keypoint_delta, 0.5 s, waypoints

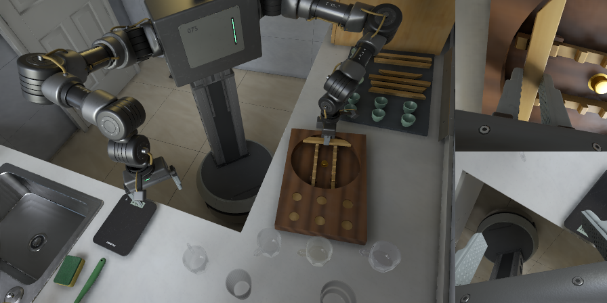R -313 713 435, 0 100 0, -94 0 -35, 110. L 245 959 767, 0 100 0, -25 0 -97, 20. Base. Camera 1010, -12 78 61, 99 16 0

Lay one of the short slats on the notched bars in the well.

R500500500 L500503500501500504499500495 B500500500
